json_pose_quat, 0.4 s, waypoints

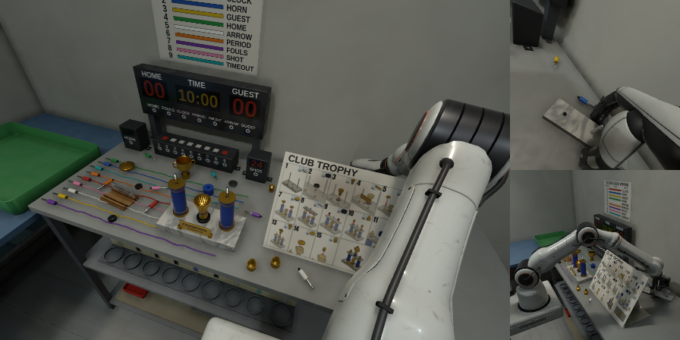R 792 -152 21, 0 0 -100, 90 44 0, 68, tips 21 22 176, 34 112 178, 9 112 178, -14 57 93, -31 56 84. Base. Camera 21 93 634, 77 16 -62, 27 -96 8
{"arm": {"position": [0.792, -0.152, 0.021], "rotation": [0.001, 0.531, 0.848, 0.000], "gripper": 0.068, "thumb": [0.021, 0.022, 0.176], "index": [0.034, 0.112, 0.178], "middle": [0.009, 0.112, 0.178], "ring": [-0.014, 0.057, 0.093], "little": [-0.031, 0.056, 0.084]}, "base": [0.000, 0.000, 0.000]}

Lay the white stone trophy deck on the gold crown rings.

{"arm": {"position": [0.791, -0.150, 0.019], "rotation": [-0.001, 0.530, 0.848, 0.000], "gripper": 0.067, "thumb": [0.021, 0.025, 0.176], "index": [0.034, 0.108, 0.178], "middle": [0.009, 0.108, 0.178], "ring": [-0.014, 0.057, 0.094], "little": [-0.030, 0.056, 0.085]}}
